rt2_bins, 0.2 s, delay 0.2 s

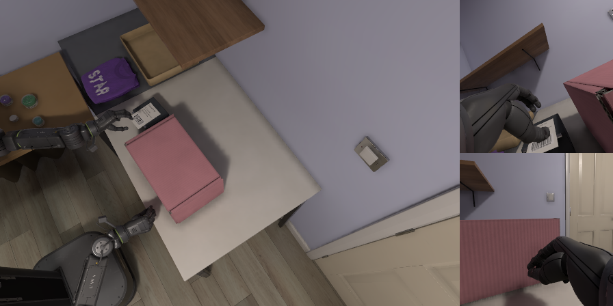R 550 -70 72, 64 49 -59, 76 -53 38, 0, tips 13 35 104, 20 42 105, 5 40 104, -8 34 51, -18 34 46. L 640 261 148, 69 -15 -71, -72 -24 -65, 35, tips 12 -15 105, 20 -63 105, 5 -63 105, -8 -34 55, -18 -33 50. Base. Camera 655 -450 1169, 22 34 -91, 84 -55 0

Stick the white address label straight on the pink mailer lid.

0 128 128 128 128 128 128 255 128 128 128 128 128 128 128 128 128 128 128 128 128 128 128 127 134 117 136 127 125 143 128 128 128 128 128 128 128 128 128 128 128 128 128 128 128 128 128 128
